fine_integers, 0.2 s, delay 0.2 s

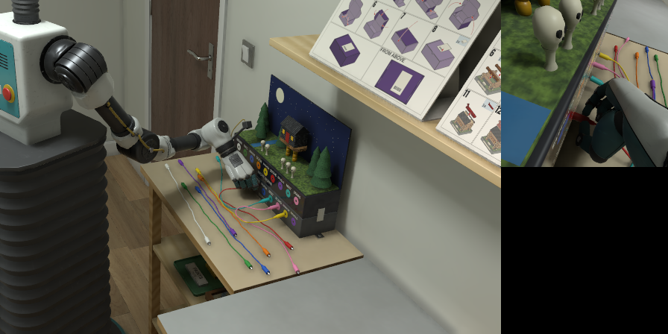R 541 -365 30, 36 -17 -92, -43 -90 0, 2, tips 15 35 106, 18 58 110, 7 46 62, -10 43 56, -22 42 51. Base. Camera -940 -1379 1067, 72 50 -47, 60 -79 8
54101,-36527,2989,29156,-6555,6114,211,1540,3458,10624,1829,5787,10985,686,4552,6231,-977,4343,5579,-2200,4219,5112,0,0,0

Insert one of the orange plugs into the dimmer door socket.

54017,-36482,2962,29155,-6549,6119,985,1694,2982,10602,1811,6463,10837,588,4507,6951,-971,4177,6155,-2176,4057,5578,0,0,0
